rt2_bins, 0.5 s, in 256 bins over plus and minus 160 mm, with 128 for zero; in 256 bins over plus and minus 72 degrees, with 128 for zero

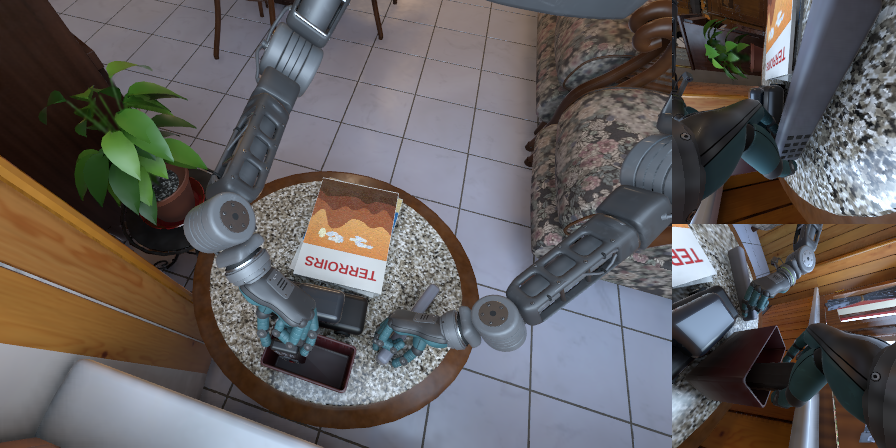R 657 -225 586, 62 7 -78, -6 100 4, 31, tips 12 15 124, 15 78 126, 7 45 63, -11 44 56. L 603 -49 449, 66 -26 -71, 37 93 0, 19, tips 15 -24 124, 15 -71 125, 6 -43 74, -10 -40 66. Base. Camera 703 -138 1135, -44 -12 -89, -30 95 2

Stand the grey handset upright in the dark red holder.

0 84 125 172 128 128 128 124 129 122 128 128 135 128 127 127 136 128 127 135 128 128 128 128 128 128 233 128 123 128 128 132 128 128 128 128 128 128 128 128 128 128
